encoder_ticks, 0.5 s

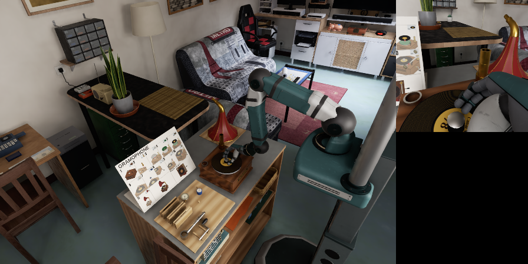R joints -1 67 125 -63 54, 526 41 141, 40 49 -78, 77 -63 0, 42, tips 12 17 124, 24 74 125, 7 75 125. Torso joints 925. Base. Camera -7 891 1107, 52 -60 -60, -79 -61 -7
2041,2805,3475,1327,2657,42,12,17,124,24,74,125,7,75,125,925,0,0,2048

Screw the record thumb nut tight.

2034,2731,3469,1490,2485,43,15,18,124,24,76,125,6,76,125,925,0,0,2048
